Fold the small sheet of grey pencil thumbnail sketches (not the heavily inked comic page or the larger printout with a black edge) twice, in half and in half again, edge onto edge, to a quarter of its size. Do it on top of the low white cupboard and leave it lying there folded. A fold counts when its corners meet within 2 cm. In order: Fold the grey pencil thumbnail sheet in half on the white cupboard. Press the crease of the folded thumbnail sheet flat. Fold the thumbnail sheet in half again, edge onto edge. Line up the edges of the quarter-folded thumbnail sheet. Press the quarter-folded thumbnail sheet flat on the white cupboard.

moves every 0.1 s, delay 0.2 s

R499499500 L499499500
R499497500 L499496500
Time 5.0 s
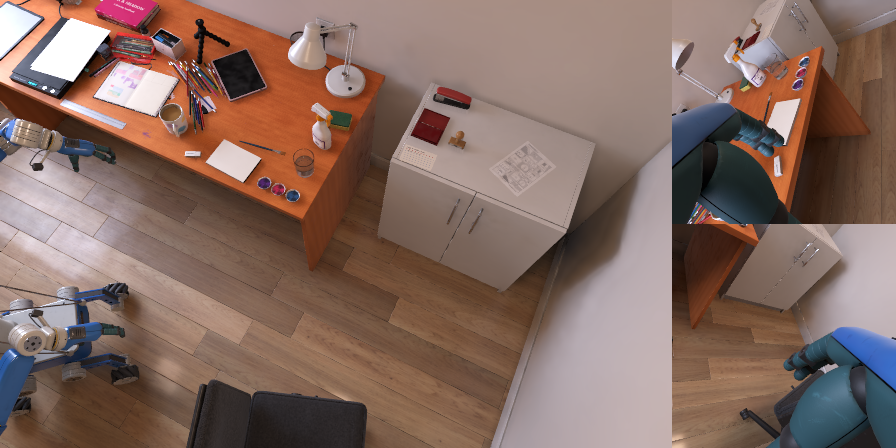C565 R323865324500600500596500528096t515488623i521606624m504606625e263837244 L301841459500600500404500471096t515512623i521394624m504394625e220842488

R499491500e501493501 L499491500e500493500
R499483500e501485500 L499483500e500484500
R499475500e501479501 L498476500e501478500
R498475500e502480501 L498475500e502479499
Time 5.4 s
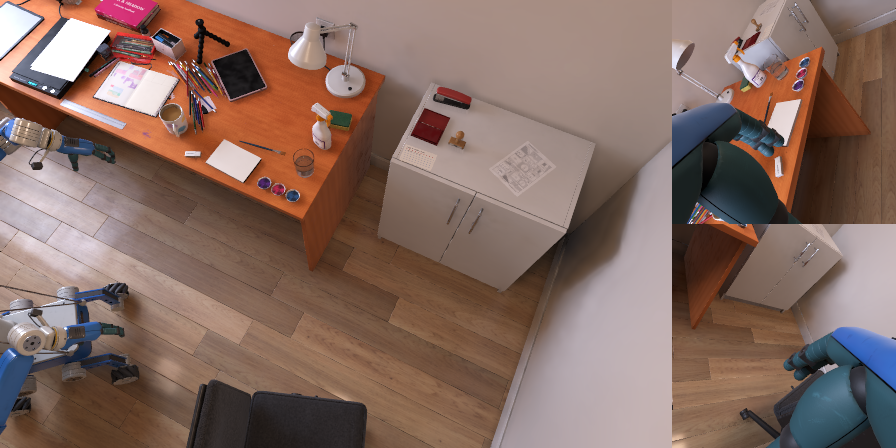C565 R323861324500600500596500528096t515488623i521606624m504606625e263834244 L301837459500600500404500471096t515512623i521394624m504394625e221839488

R499475500e501479501 L499475500e502479499
R499476500e501478501 L499476500e501478499
R499475500e501477501 L499475500e500477500
R499474500e501477501 L499475500e500476500
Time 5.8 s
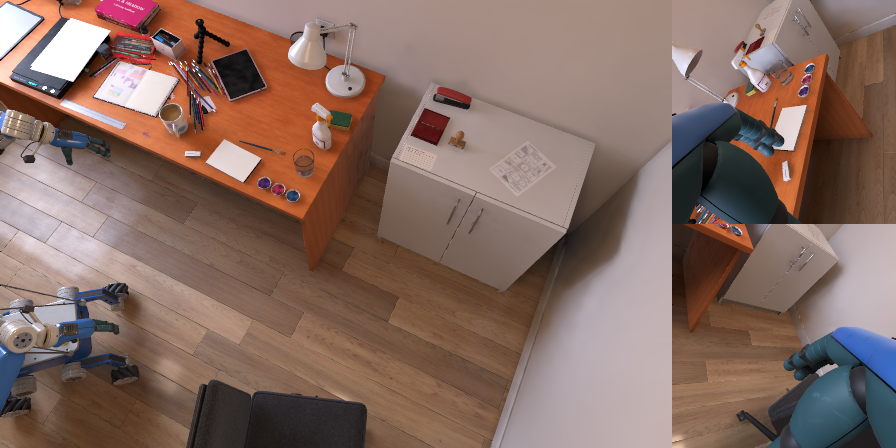C565 R323852324500600500596500528096t515488623i521606624m504606625e264825244 L301828459500600500404500471096t515512623i521394624m504394625e221830488

R499474500e501477501 L499474500e500475499
R499474500e501477500 L499474500e500477500
R499475500e500477500 L499475500e500476499
R499480500e500479500 L498480500e499480500
